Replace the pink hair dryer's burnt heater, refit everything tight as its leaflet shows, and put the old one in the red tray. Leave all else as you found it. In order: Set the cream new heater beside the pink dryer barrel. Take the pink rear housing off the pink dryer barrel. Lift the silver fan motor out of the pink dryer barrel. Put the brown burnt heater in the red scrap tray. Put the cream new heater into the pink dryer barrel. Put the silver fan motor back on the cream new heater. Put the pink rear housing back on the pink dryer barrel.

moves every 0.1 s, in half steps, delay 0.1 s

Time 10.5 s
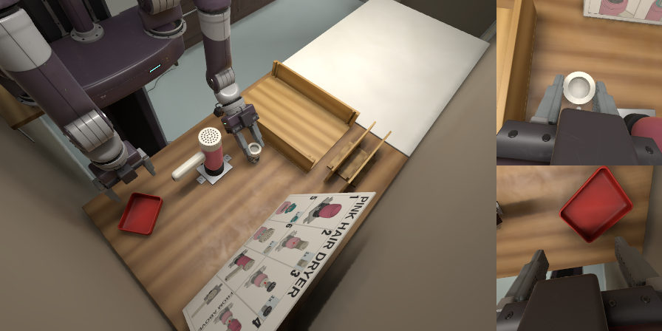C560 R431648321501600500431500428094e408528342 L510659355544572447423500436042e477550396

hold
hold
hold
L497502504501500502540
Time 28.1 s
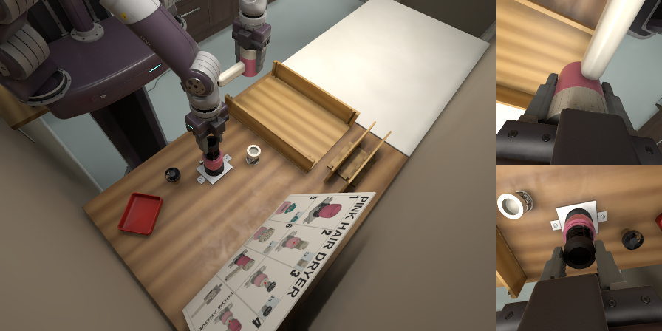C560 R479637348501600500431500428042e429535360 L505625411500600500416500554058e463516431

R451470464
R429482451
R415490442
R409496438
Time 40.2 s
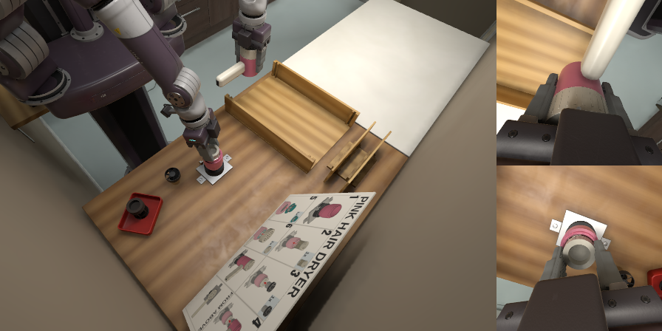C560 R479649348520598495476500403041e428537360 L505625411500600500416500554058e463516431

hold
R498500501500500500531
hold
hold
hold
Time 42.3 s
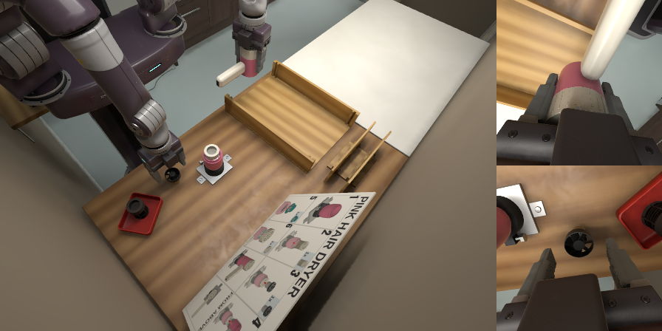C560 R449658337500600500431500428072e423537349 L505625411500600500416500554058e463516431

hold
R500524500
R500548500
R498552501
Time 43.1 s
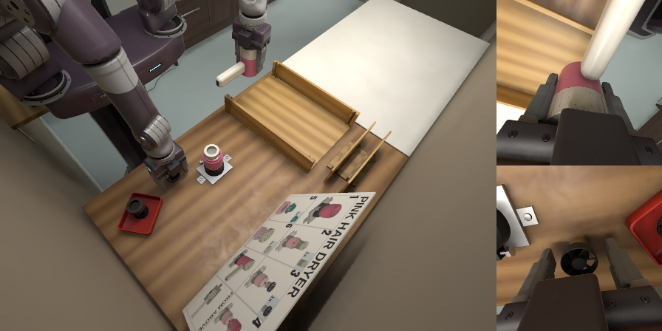C560 R449669337500600500431500428072e429546347 L505625411500600500416500554058e463516431

hold
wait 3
R500500500
hold
hold
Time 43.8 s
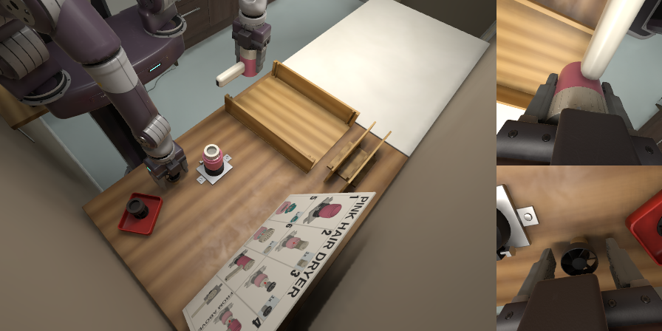C560 R449669337500600500431500428072e429546347 L505625411500600500416500554058e463516431

hold
R496498502500500500465
hold
R498498501
hold
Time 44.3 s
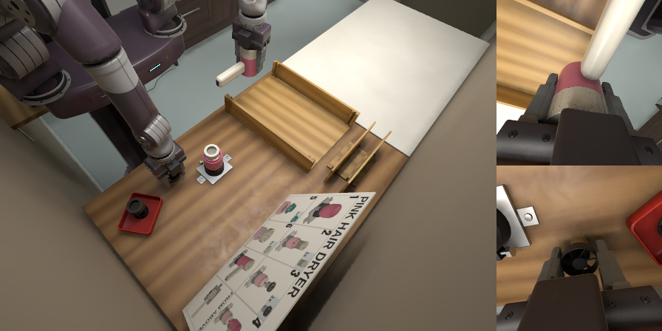C560 R449669337500600500431500428044e429546347 L505625411500600500416500554058e463516431

R498486501
R498466501
R500440500
R501418502
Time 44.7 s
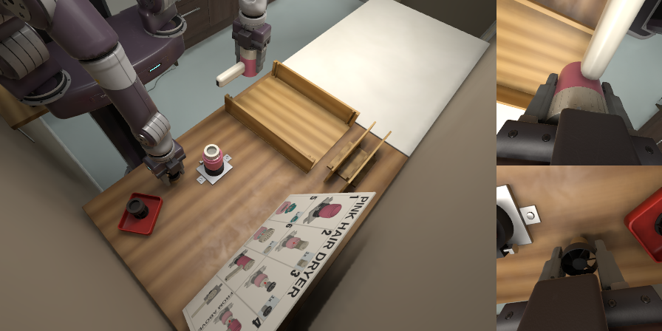C560 R450666337501600500431500428043e427543348 L505625411500600500416500554058e463516431

R508404503
R516402505501502502500
R528410511
R541426515
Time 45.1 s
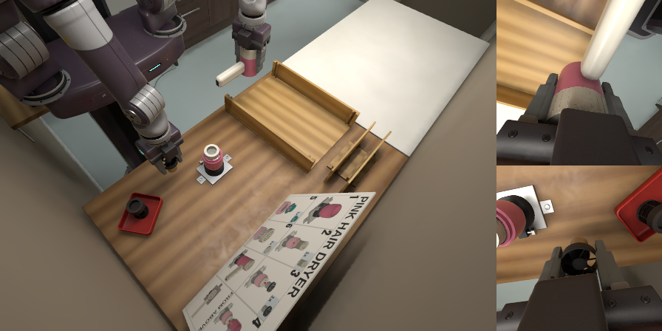C560 R451647338501600500431500428043e418531353 L505625411500600500416500554058e463516431

R558450523
R573476526
R580494530
R580504532
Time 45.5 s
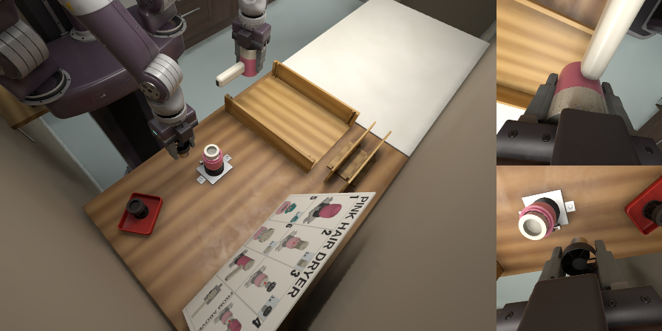C560 R463636342499600500431499428043e419528358 L505625411500600500416500554058e463516431

R569510526
R547514519
R526512512
R509506504
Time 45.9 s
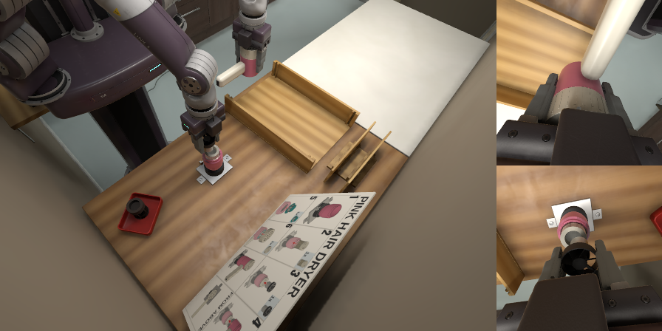C560 R477638348499600500431499428043e428534360 L505625411500600500416500554058e463516431

hold
hold
hold
hold
R496504500
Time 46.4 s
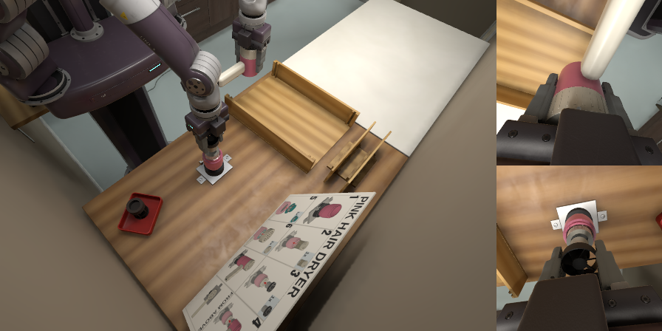C560 R479639348500600500431500428043e429535360 L505625411500600500416500554058e463516431

R496510500
R496514500
R496514502
R498514501
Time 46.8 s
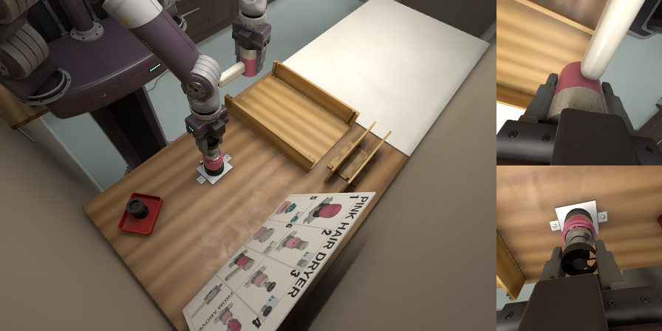C560 R479641348500600500431500428043e430536360 L505625411500600500416500554058e463516431

R498514501
R497512499
R496508500
hold
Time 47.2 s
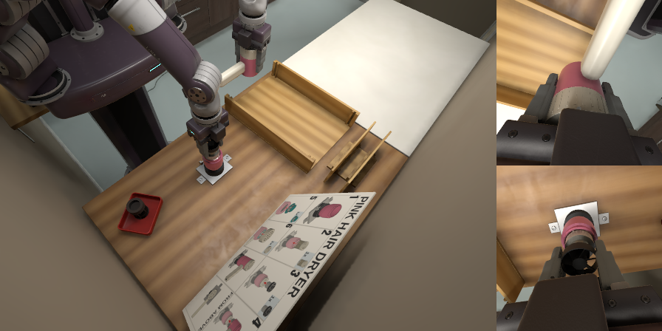C560 R479644348500600500431500428043e431538360 L505625411500600500416500554058e463516431

hold
hold
R498502501500500500529
hold
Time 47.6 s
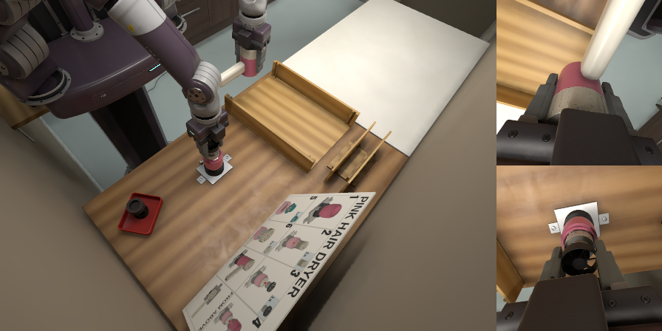C560 R479644348500600500431500428046e431538360 L505625411500600500416500554058e463516431

hold
hold
R496486500
R497466499
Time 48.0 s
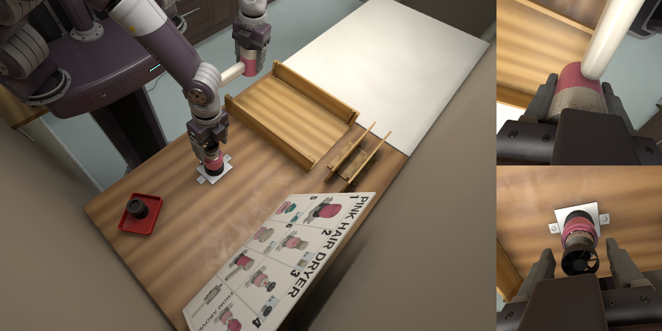C560 R479645348500600500431500428072e431539360 L505625411500600500416500554058e463516431

R496444500
R491432500
R474432497
R448444495
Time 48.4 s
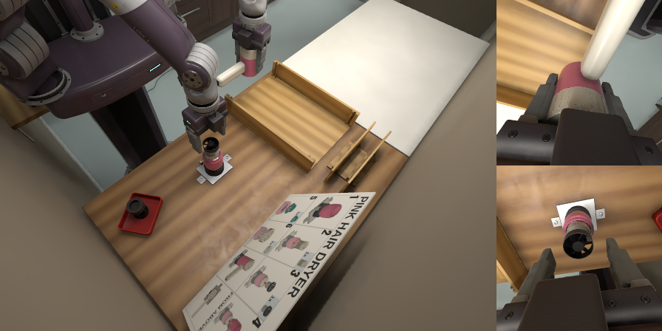C560 R478633348501600500431500428072e427533361 L505625411500600500416500554058e463516431

R424462491 L493494490
R405478489 L485486474
R394488488 L476484452
R390496490 L466488427
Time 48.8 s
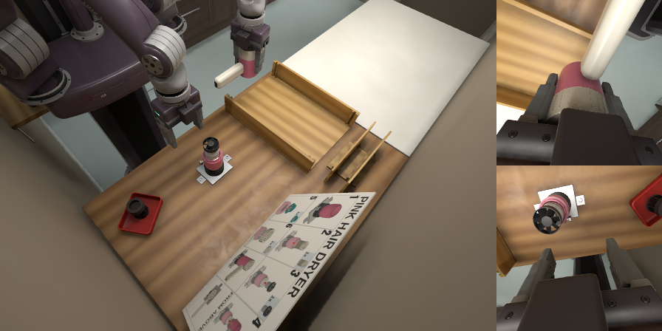C560 R461626346501600500431501428072e414523361 L503624408500600500416500554058e462516430

R392498489 L461492412
R394498490 L457496405
R409498492 L456498401
R428500495 L456498401
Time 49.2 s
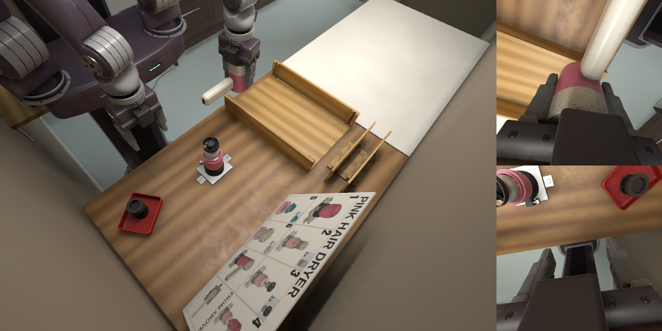C560 R440626343501600500431501428072e399517362 L495623389501600501416500554058e460517424

R453500496 L456498401
R478500500 L456498401
L457500401
R498498501 L457502401
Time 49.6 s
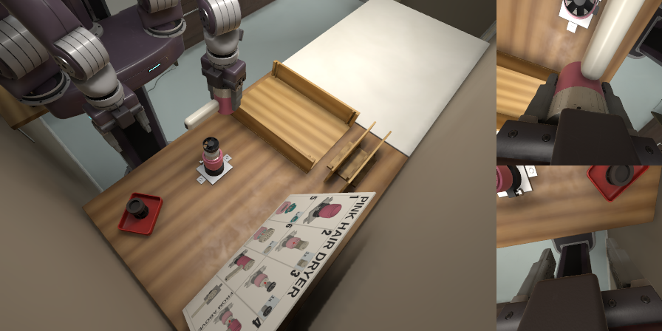C560 R432626343501600500431500428072e393515363 L486623368500600501416500554058e459519413

L459510409
L462520419
L471530441
L485532470
